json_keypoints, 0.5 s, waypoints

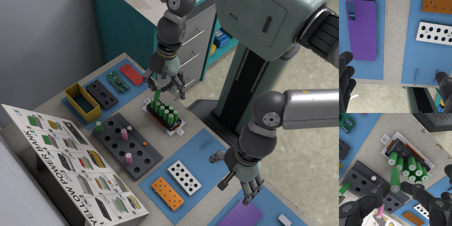R 434 -76 154, 15 0 -99, -70 71 -10, 13, tips 0 -16 145, 23 78 145, 0 14 146, -23 78 145. L 490 278 156, 0 0 -100, -1 -100 0, 123, tips 0 71 145, 23 -69 147, 0 -69 147, -23 -69 147. Base. Camera 853 336 968, -40 -34 -85, -72 69 6
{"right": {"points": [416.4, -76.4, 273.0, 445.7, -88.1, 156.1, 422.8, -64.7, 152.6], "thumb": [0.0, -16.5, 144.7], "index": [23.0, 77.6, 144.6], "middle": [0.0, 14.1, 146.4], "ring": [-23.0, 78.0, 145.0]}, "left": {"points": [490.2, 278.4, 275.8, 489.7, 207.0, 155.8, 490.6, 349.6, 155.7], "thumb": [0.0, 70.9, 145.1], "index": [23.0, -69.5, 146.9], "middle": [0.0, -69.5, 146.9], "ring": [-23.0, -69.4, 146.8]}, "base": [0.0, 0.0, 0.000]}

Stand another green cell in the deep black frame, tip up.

{"right": {"points": [376.3, -76.1, 222.0, 406.4, -83.2, 105.6, 392.3, -68.7, 102.9], "thumb": [0.0, -6.0, 140.8], "index": [23.0, 77.7, 144.5], "middle": [0.0, -1.9, 140.2], "ring": [-23.0, 77.6, 145.2]}, "left": {"points": [490.8, 278.6, 275.6, 490.4, 207.4, 155.6, 491.3, 349.6, 155.5], "thumb": [0.0, 70.7, 145.2]}}
